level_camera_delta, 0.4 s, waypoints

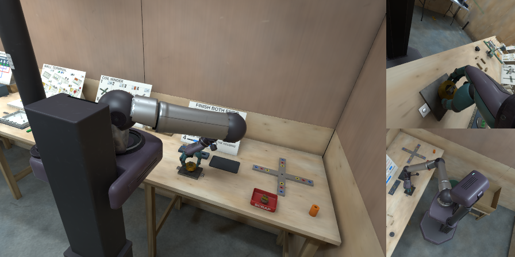R 38 738 911, 0 100 0, -100 0 -7, 47, tips 15 16 125, 24 77 125, 6 78 125, -10 40 64, -22 39 58. Base. Camera 786, 3 50 87, 100 -7 0

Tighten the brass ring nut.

R499500499500515500485t503533491i498482496m500483495r500500497l502500497 B500500500
